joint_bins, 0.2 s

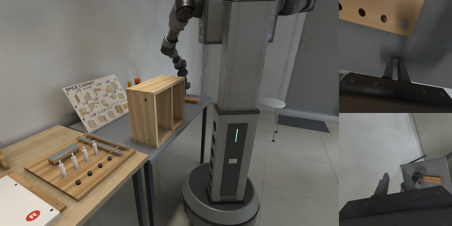R joints 97 53 -97 123 -34 -20 16, 575 -158 1251, 59 58 -57, -39 -41 -82, 36. L joints 56 18 -105 51 -38 -11 92, 565 215 762, 18 -10 -98, 49 87 0, 13. Torso joints 920. Base. Camera -1012 359 1279, 92 0 -40, -1 -100 -3

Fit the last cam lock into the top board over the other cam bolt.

128 128 128 128 128 128 128 83 129 129 128 130 127 127 128 0 128 128 128 128
